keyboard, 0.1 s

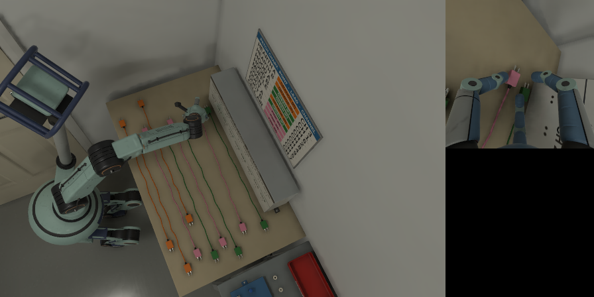R -2 1430 737, 5 71 70, 89 -35 29, 46, tips 0 -31 147, 27 16 146, -27 15 146. Base. Camera 1478, 8 93 35, 100 -8 0

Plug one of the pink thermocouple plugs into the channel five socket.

> a1 f6 w4 x1
